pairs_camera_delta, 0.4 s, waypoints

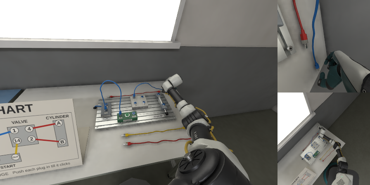R 291 -49 912, 54 42 73, -43 -61 67, 16, tips 17 25 106, 17 69 108, 6 44 74, -10 40 66, -22 39 60. Base. Head -41 36. Camera 565, 7 -76 -65

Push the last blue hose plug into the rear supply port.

position x=-2 y=+17 z=+15 grip=-9 thumb thumb_x=+1 thumb_y=+4 thumb_z=+1 index index_x=+1 index_y=-4 index_z=+0 middle middle_x=+0 middle_y=+0 middle_z=+1 ring ring_x=+0 ring_y=+0 ring_z=+1 little little_x=+1 little_y=+1 little_z=+1 | base forward=+0 left=+0 turn_left=+0.0
